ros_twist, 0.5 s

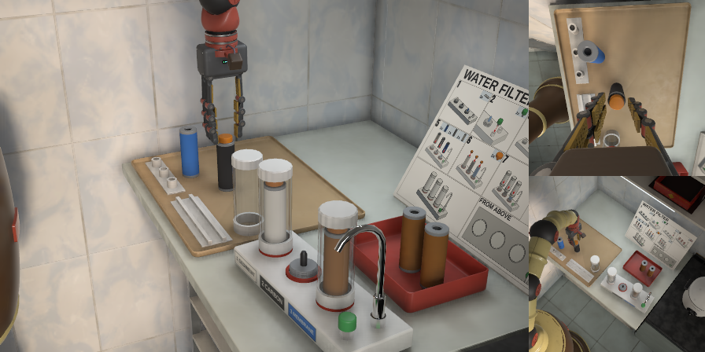R 589 392 940, 0 0 -100, 99 16 0, 44. Base. Camera 329 -956 1471, 22 88 -42, 97 -25 -1

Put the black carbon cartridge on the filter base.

twist: {linear: {x: -0.001, y: 0.000, z: -0.024}, angular: {x: 0.00, y: 0.00, z: 0.00}}
gripper: {position: 0.053}
cmd_vel: {linear: {x: 0.000, y: 0.000}, angular: {z: 0.000}}
